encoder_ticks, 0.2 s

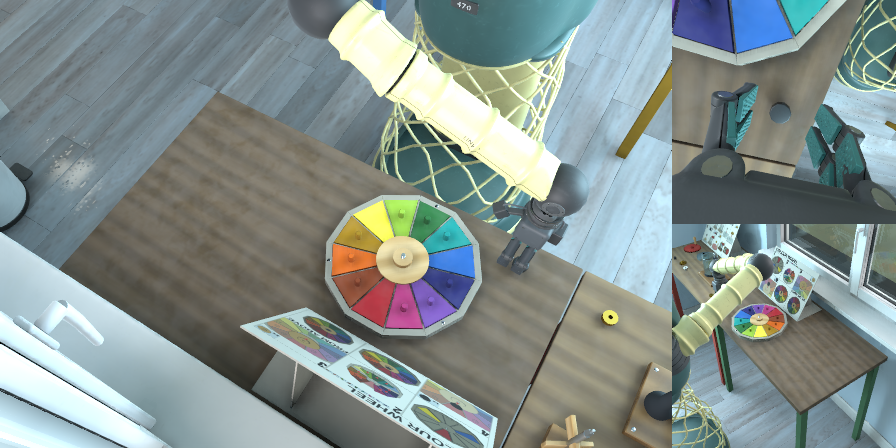R joints 107 -10 66 93 -72 -67 6, 548 323 883, 0 -7 -100, -100 0 0, 70. Torso joints 639. Camera 1171 335 1977, -39 -28 -88, -53 85 -4
3263,1932,2803,3108,1223,1281,2115,70,639

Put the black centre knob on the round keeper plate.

3255,1934,2810,3110,1206,1293,2021,70,639
